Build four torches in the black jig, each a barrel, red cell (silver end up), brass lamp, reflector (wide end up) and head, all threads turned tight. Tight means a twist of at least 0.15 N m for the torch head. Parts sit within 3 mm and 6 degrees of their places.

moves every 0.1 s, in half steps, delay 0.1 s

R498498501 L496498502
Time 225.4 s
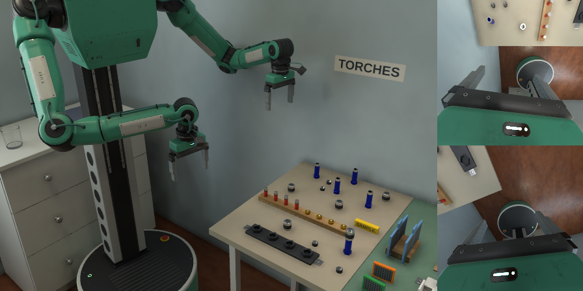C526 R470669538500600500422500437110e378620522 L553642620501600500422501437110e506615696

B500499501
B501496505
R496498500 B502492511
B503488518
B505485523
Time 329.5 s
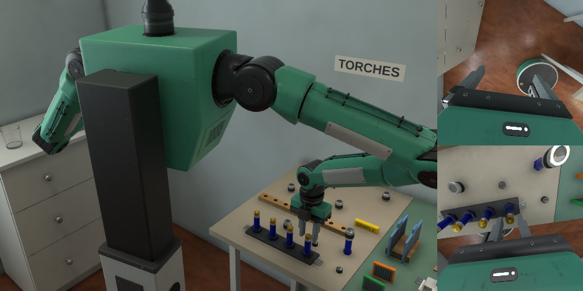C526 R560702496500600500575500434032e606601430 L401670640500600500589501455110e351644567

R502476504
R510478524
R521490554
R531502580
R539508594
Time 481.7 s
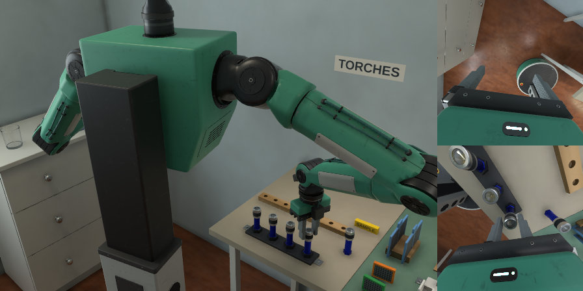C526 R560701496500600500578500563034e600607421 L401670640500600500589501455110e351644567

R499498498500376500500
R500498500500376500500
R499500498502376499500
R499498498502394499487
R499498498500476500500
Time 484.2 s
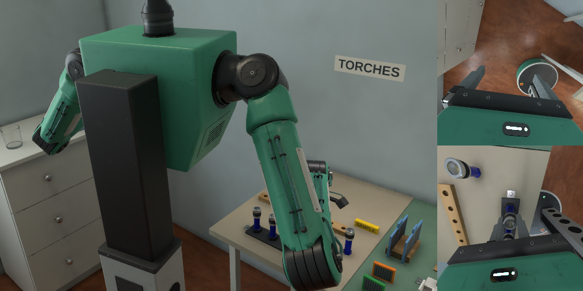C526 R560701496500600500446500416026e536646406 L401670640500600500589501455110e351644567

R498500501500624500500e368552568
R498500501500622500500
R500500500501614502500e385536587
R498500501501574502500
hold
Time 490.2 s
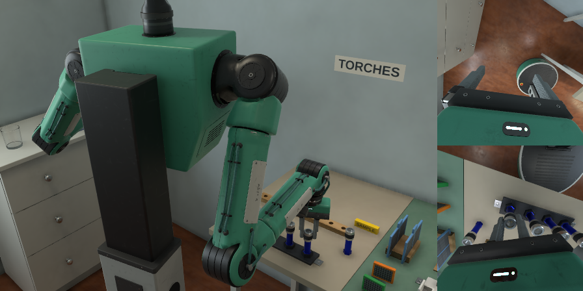C526 R560701496501600500403501524026e500658425 L401670640500600500589501455110e351644567

R501500502500448500508e556490462
R500500500500404500500
R503498497500380500500e633460418
R501498497501374502500
R501500497501374502500e645442442
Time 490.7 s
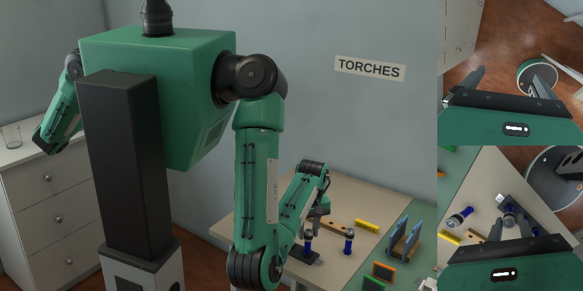C526 R559701496501600500405501468034e517654414 L401670640500600500589500455110e351644567

R500500500501376502500
R500498500500376500500e646432471
R499498498500376500500
R498498496501376502500
R499498498501376502500
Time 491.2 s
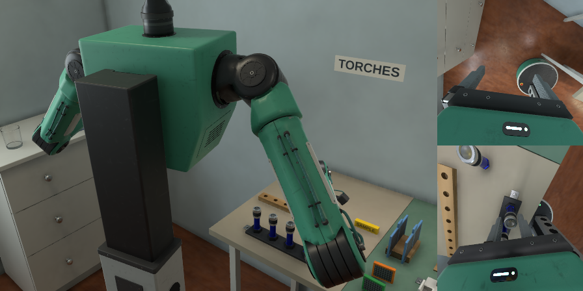C526 R560701496501600499500499400034e561634404 L401670640500600500589501455110e351644567

R499498498501376502500
R500500500501378502500
R500500500500378500500
R501498497500376500500
R501498497500376500500
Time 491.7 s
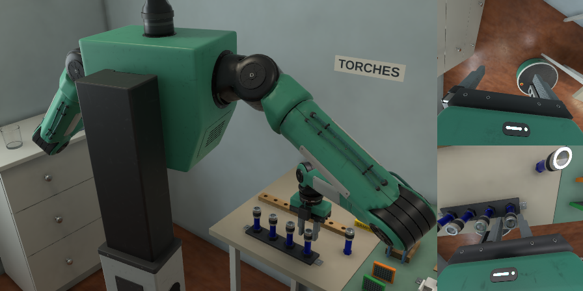C526 R560701496500600499590499457034e588617413 L401670640500600500589501455110e351644567

R499498498501376502500
R499498498501376502500
R499498498500376500500
R499498498502376499500
R499498498502376499500
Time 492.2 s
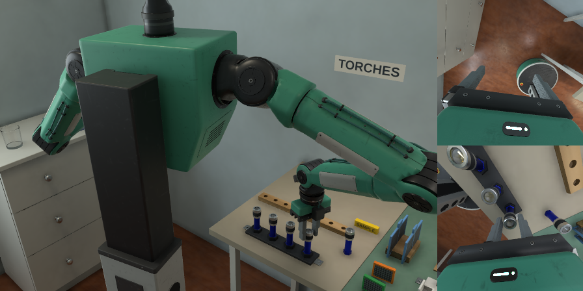C526 R560701496500600499578500562034e600607422 L401670640500600500589501455110e351644567

R499500498500376500500
R497500499500376500500
R499498498500376500500
R499498498500392500486
R499498498500476500500
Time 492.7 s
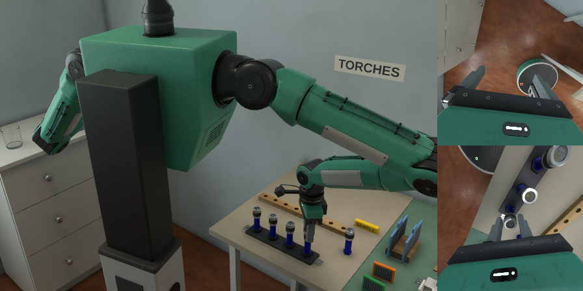C526 R560701496500600500479500598034e605603427 L401670640500600500589501455110e351644567

R499500498500566500500
R499500498500614500500e483516481
R499500498500624500500
R499500498500626500500
R499500498500626500500
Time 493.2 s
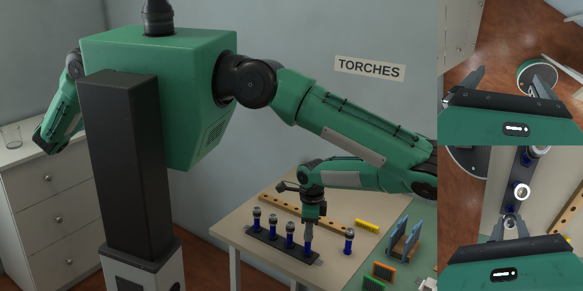C526 R560701496500600500533500594026e602605424 L401670640500600500589501455110e351644567

R499500498500624500500
R499500498500624500500e468528470
R499500498500624500500
R497500499500624500500
R497500499501624502500
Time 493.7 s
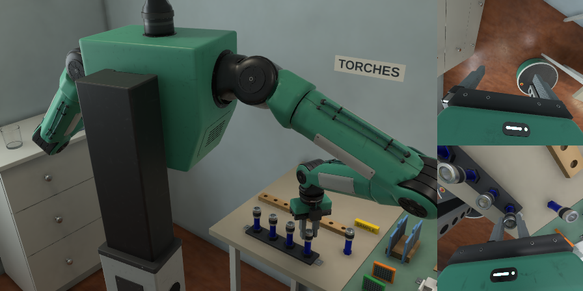C526 R560701496500600500600500499026e592614416 L401670640500600500589501455110e351644567

R497500499501624502500e430552458
R497500499501624502500
R497500499501624502500
R497500499501624502500
R497500499500622500500
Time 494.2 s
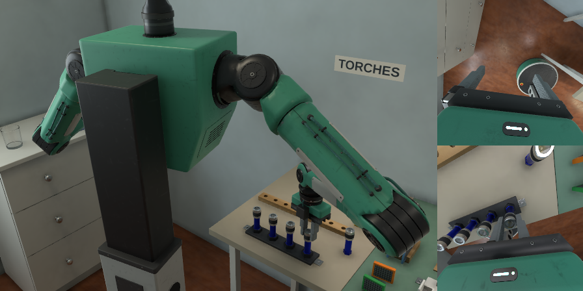C526 R560701496500600500542500409026e570629405 L401670640500600500589501455110e351644567

R498500501500624500500
R498500501501624502500
R498500501503624501500
R498500501502624499500e359564531
R498500501500624500500
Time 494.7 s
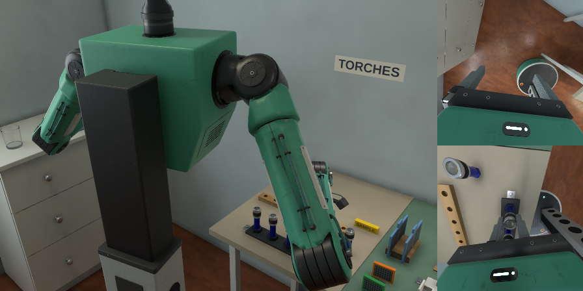C526 R560701496500600500437500423026e534647407 L401670640500600500589501455110e351644567

R498500501501624502500e363554562
R498500501503624501500
R498500501502614499500e380540581
R498500501500572500500
R499500503501528502500
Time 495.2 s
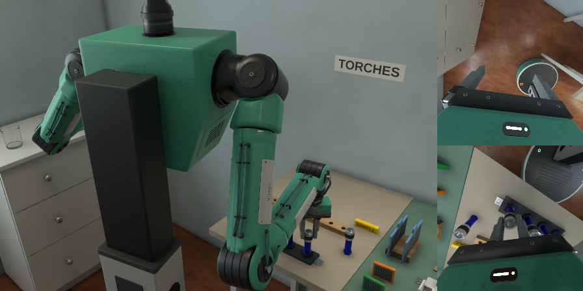C526 R560701496501600500402501518026e503658423 L401670640500600500589500455110e351644567

hold
hold
R501500502501450502510e554486462
R501500502500402500508
R502500499502378499500e632456421
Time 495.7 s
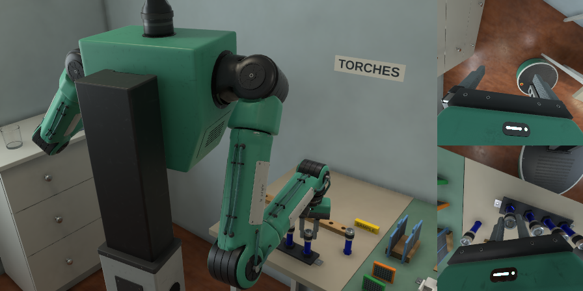C526 R559701496500600499400500501036e512656417 L400670640500600500589500455110e351644567

R501500497503376501500
R499498498501376502500e644442444
R500498500501376502500
R500498500501378502500
R499498498501378502500e639430490
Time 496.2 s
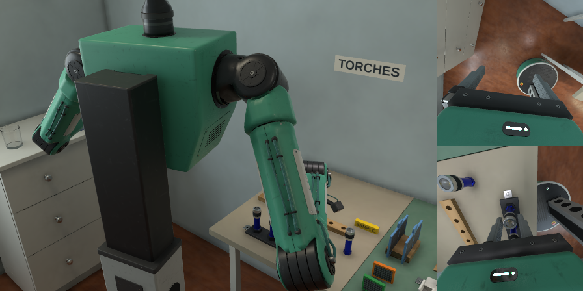C526 R560702496500600500454500411034e548641404 L401670640500600500589501455110e351644567

R499498498500378500500
R499498498500378500500
R499500498501380502500
R499498498501380502500
R499498498500378500500
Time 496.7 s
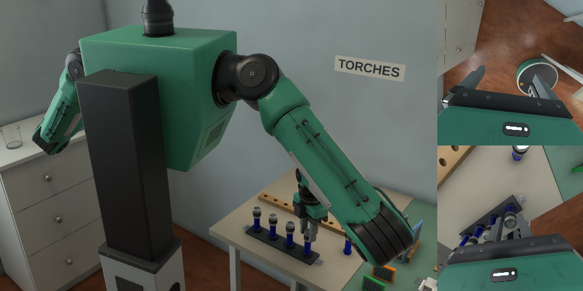C526 R560702496500600500550500413034e574626407 L401670640500600500589501455110e351644567

R499498498500378500500
R499500498500380500500
R501498497501380502500
R501498497501378502500
R499498498500378500500
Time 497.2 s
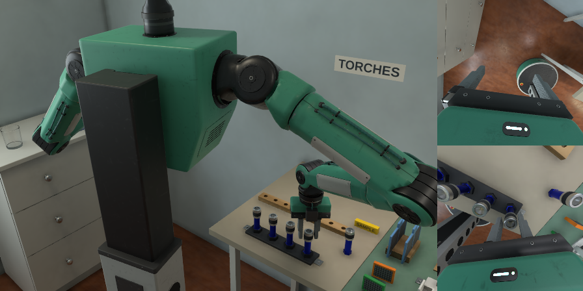C526 R560702496500600500600500505034e595612417 L401670640500600500589501455110e351644567

R499500498500378500500
R500498500500394500487
R499498498500474500500
R497498499500560500500
R497500499502606499500e475522476
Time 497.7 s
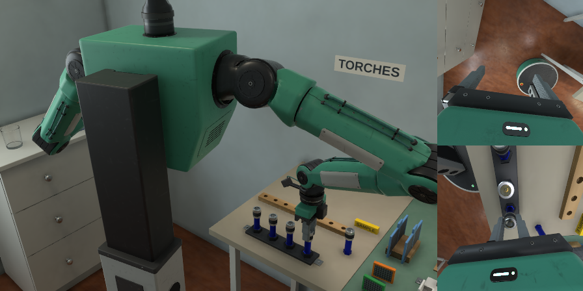C526 R560702496500600499569500573026e600607422 L401670640500600500589501455110e351644567

R497500499502616499494
R497500499501616502500
R498498501501614502500
R498498501501616502500e450540463
R498500501503616501500
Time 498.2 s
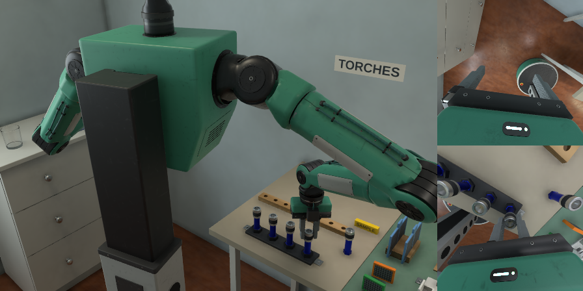C526 R560702496500600499599500489026e593613417 L401670640500600500589501455110e351644567

R497500499503616501500
R497498499500614500500
R498498501501614502500
R498500501501614502500
R497500499502614499500
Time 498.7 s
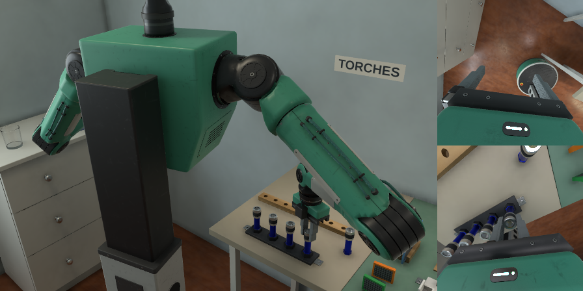C526 R560702496500600499531500405026e568630405 L401670640500600500589501455110e351644567

R497500499502608499500
R497500499502570499500
hold
R500500500501504502500
hold
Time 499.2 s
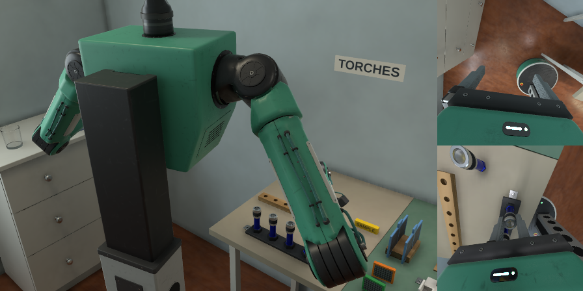C526 R559702496501600500470500405026e552639404 L401670640500600500589501455110e351644567

hold
hold
R499498498500516500500
R499498498500534500500
R499498498500544500500
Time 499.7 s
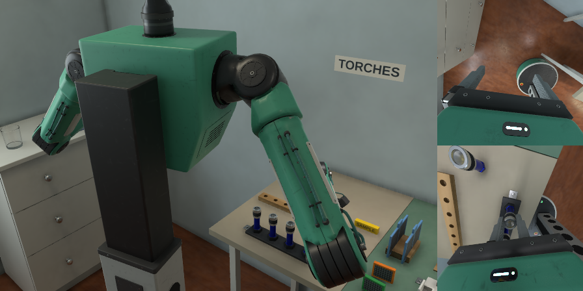C526 R560702496500600500462500407026e548641404 L401670640500600500589501455110e351644567

R499498498500544500500
R499498498500544500500e454522509
R499498498500542500500
R499498498500534500500
R499500498500488500500
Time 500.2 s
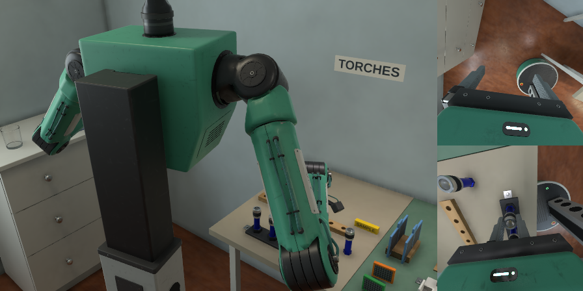C526 R560702496500600500431500428026e536647406 L401670640500600500589501455110e351644567

hold
hold
hold
hold
R499498498500528500500
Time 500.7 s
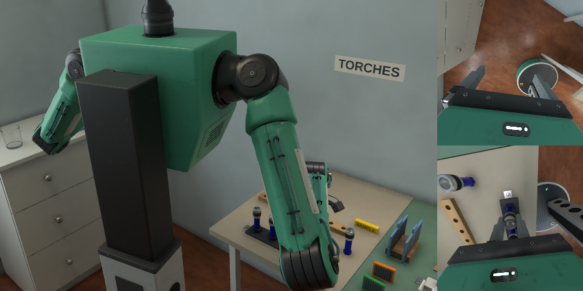C526 R560702496500600500437500422026e539645406 L401670640500600500589501455110e351644567

R501498497500550500500
R499498498500540500500e460518513
hold
hold
hold
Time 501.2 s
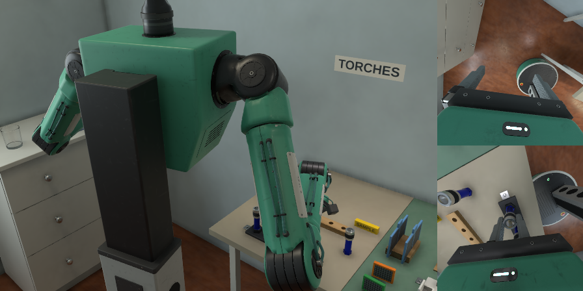C526 R560702496500600499421500439027e532648408 L401670640500600500589501455110e351644567

R501500497500502500523
hold
hold
R499498498
R499492498
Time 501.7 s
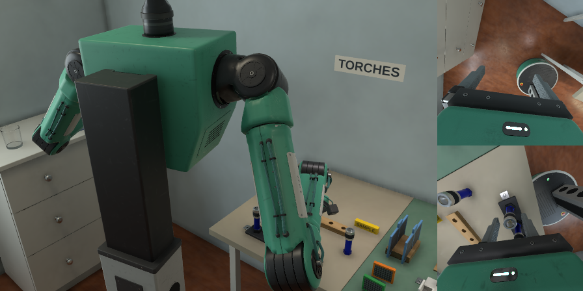C526 R560702496500600499420500440050e532649408 L401670640500600500589501455110e351644567

R499480498503500501500
R502462499503494501500
R507440501500486500500
R513424505500478500510
R520418511500472500500e577488507
